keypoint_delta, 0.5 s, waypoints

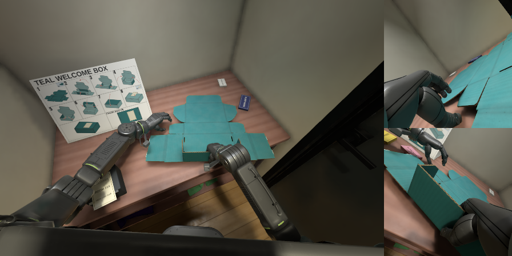R 74 620 282, -9 99 -8, -24 6 97, 0, tips 13 36 103, 17 47 105, 3 45 105, -11 43 103, -24 44 92. L -124 641 476, 45 82 34, -54 56 -63, 40, tips 12 -13 105, 18 -66 105, 3 -65 106, -10 -66 102, -23 -67 92. Base. Head 3 54. Camera 1504, 0 81 58, 100 0 0

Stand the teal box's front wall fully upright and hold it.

R500490500500500499500500499t505535476i499476487m501487493r502494497l500498500 L500501500498503498502497504t500500500i501500500r500500500 B500500500
